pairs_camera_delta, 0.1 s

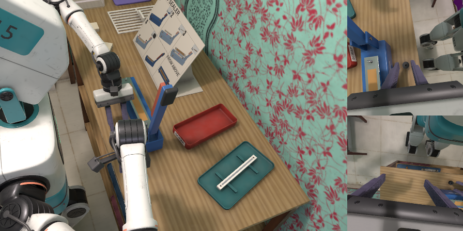R -116 203 891, -10 64 77, -36 -74 57, 128. L -197 52 1194, 6 87 50, -92 24 -32, 38. Base. Camera 1028, 10 -64 -76

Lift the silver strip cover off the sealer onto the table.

R: position x=+0 y=+0 z=+0 | L: position x=+9 y=-37 z=-26 rotation rx=+0.0 ry=-0.1 rz=+0.2 | base forward=+0 left=+0 turn_left=+0.0
